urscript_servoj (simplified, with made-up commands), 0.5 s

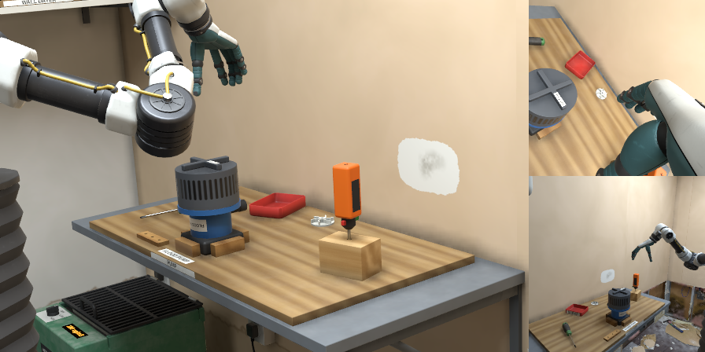R joints 27 65 126 61 -95 35, 443 -397 412, 4 1 -100, 100 -6 3, 96, tips 15 -12 123, 21 106 124, 4 106 125, -13 107 122, -28 104 102. Torso joints 449. Base. Camera -1123 -1269 640, 87 43 -23, 43 -90 -7
servoj([0.4659, 1.1312, 2.1959, 1.0604, -1.6587, 0.6072])
rq_move(0)
set_thumb([0.015, -0.012, 0.123])
set_index([0.021, 0.106, 0.124])
set_middle([0.004, 0.106, 0.125])
set_ring([-0.013, 0.107, 0.122])
set_little([-0.028, 0.104, 0.102])
set_torso([0.449])
set_base([0.000, 0.000, 0.0000])

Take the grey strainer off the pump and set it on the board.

servoj([0.4698, 1.1245, 2.2024, 1.0569, -1.6669, 0.6094])
set_base([0.000, 0.001, 0.0002])
